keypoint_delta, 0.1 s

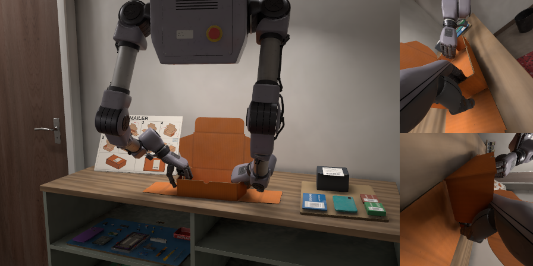R 174 475 1495, 25 65 72, -95 0 32, 0, tips 14 36 124, 20 48 124, 5 51 125, -11 52 122, -29 51 110. L -85 463 1499, 6 99 12, -99 5 13, 27, tips 14 -25 124, 22 -67 126, 5 -67 125, -11 -40 64, -27 -38 57. Base. Camera 498, 0 17 99, 100 1 0

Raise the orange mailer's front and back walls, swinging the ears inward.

R496514492496498504488496506t505530486i499487493m500493496r500495497l500495499 L499503498506499498497499499t500500500i500499500m500500500r500499507l500500501 B500500500
